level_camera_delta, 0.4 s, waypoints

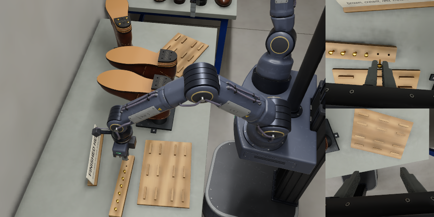R 133 897 1307, 0 100 0, 27 1 96, 82. L -149 1100 679, 0 100 0, 15 0 99, 9. Base. Camera 1189, -1 77 63, 100 1 0

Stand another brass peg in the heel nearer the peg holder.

R500500500500500500500 L551383585500500500491 B500500500
